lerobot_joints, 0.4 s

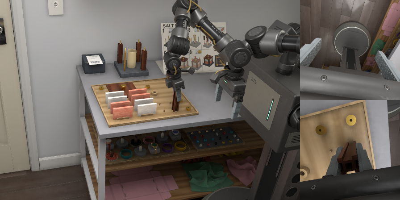R joints -42 139 39 133 -59 29 -11, 346 -325 85, -26 0 -97, -1 100 0, 25. L joints 161 15 -122 117 -45 56 -165, 370 112 307, 0 0 -100, 0 -100 0, 110. Torso joints 570. Base. Camera 1037 1042 982, -32 -79 -52, -94 33 8
{"right_j1.pos": -42.1, "right_j2.pos": 138.5, "right_j3.pos": 38.6, "right_j4.pos": 133.4, "right_j5.pos": -59.0, "right_j6.pos": 29.5, "right_j7.pos": -11.5, "right_grip.pos": 23, "left_j1.pos": 161.4, "left_j2.pos": 14.5, "left_j3.pos": -122.4, "left_j4.pos": 116.9, "left_j5.pos": -45.4, "left_j6.pos": 56.3, "left_j7.pos": -164.5, "left_grip.pos": 100, "t1.pos": 569.8, "forward.pos": 0.0, "left.pos": 0.0, "turn_left.pos": 0.0}

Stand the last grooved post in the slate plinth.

{"right_j1.pos": -36.1, "right_j2.pos": 137.4, "right_j3.pos": 39.5, "right_j4.pos": 132.0, "right_j5.pos": -62.4, "right_j6.pos": 36.3, "right_j7.pos": -12.7, "right_grip.pos": 15, "left_j1.pos": 161.4, "left_j2.pos": 14.5, "left_j3.pos": -122.4, "left_j4.pos": 116.9, "left_j5.pos": -45.4, "left_j6.pos": 56.3, "left_j7.pos": -164.5, "left_grip.pos": 100, "t1.pos": 569.8, "forward.pos": -0.2, "left.pos": 0.0, "turn_left.pos": 0.0}
